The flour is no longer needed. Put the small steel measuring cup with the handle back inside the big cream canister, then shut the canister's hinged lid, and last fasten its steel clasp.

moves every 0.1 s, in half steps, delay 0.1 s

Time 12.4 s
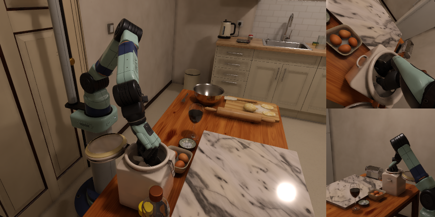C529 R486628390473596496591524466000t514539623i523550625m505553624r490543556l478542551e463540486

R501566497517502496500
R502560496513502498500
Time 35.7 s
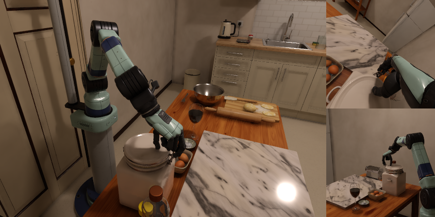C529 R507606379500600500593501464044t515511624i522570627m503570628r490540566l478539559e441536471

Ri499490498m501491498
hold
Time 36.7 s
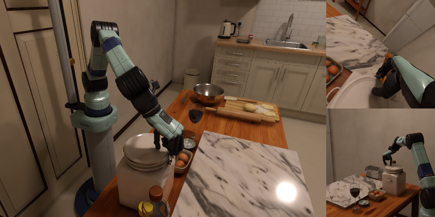C529 R508606379500600500593500464033t515508624i522556626m504556625r490540566l478539559e442536470

R495502503i499501500m500501501
R499486506t500499500i499501500m500501501
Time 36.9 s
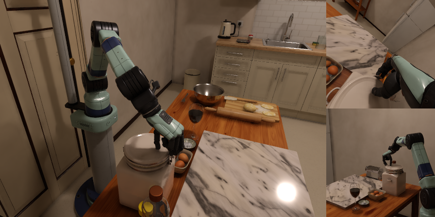C529 R508606379500600500593500464033t515508624i522556626m504556625r490540566l478539559e442537470

R507462507t500495500i500502500m499502500
R514434507t500493500i500505500m499505500
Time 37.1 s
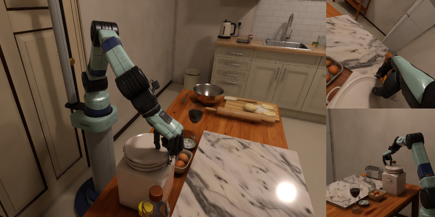C529 R507605379500600501593500464035t515509624i521559626m504559626r490540566l478539559e441536471

R520414508t500485500i500530499m499529499
R523406509t501482499i500534500m501535500
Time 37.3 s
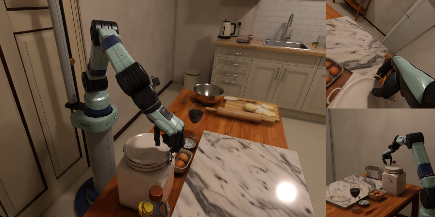C529 R509599380500600500593500464042t515504624i521562626m503562626r490540566l478539559e442535472

R521406510i501539498m502539499
R520412508i502523498m503524499
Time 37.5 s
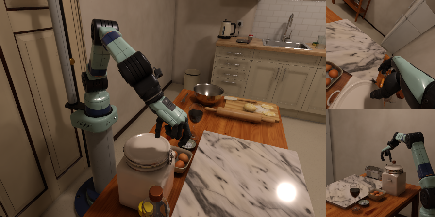C529 R511592380500600500593500464082t515491624i521588627m503588626r490540566l478539559e442535473

R517430508i502512498
R513450506
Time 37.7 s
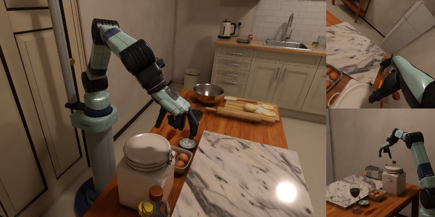C529 R512586381500600500593500464096t515488623i522603625m504602626r490540566l478539559e442535473

R508472504m501501500
hold
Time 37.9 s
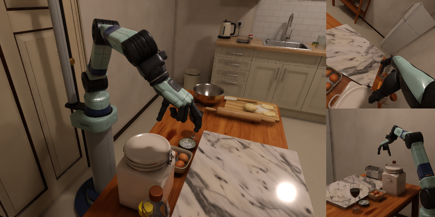C529 R513581382500600500593500464096t516488623i523605625m506606625r490540566l478539559e443535473

hold
hold
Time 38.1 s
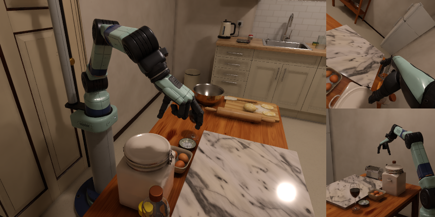C529 R513580382500600500593500464096t516487623i523605625m506606626r490540566l478539559e443535473

hold
hold
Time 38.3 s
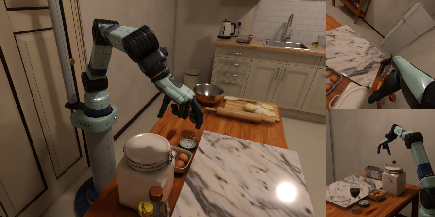C529 R513580382500600500593500464096t516487623i523605625m506606626r490540566l478539559e443535473

hold
hold
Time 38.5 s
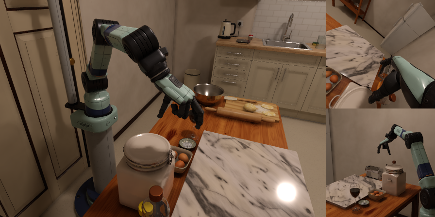C529 R513580382500600500593500464096t516487623i523605625m506606626r490540566l478539559e443535473

hold
hold
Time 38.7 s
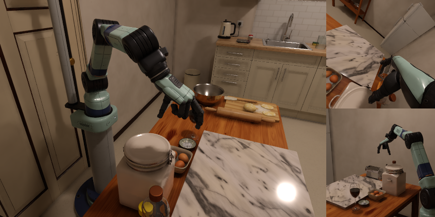C529 R513580382500600500593500464096t516487623i523605625m506606626r490540566l478539559e443535473

hold
hold
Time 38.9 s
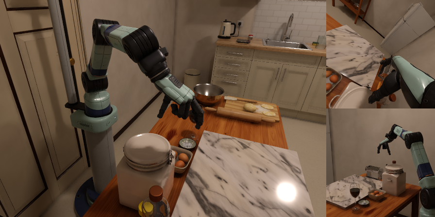C529 R513580382500600500593500464096t516487623i523605625m506606626r490540566l478539559e443535473

done
